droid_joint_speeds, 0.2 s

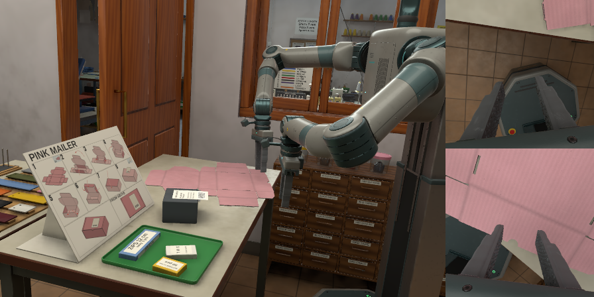R joints 89 47 -129 118 71 -51 64, 462 -246 63, -3 10 -99, 22 -97 -11, 50. L joints 57 36 -90 121 58 -81 82, 434 101 60, 0 -11 -99, -6 -99 11, 48. Torso joints 813. Base. Camera 741 1318 535, -7 -97 -24, -100 6 6

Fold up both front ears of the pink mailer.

[-0.04, 0.02, 0.06, 0.01, -0.02, -0.05, 0.00, 0.61, 0.00, 0.00, 0.00, -0.01, 0.01, 0.00, 0.00, 0.60, -0.001, 0.000, 0.000, 0.00]
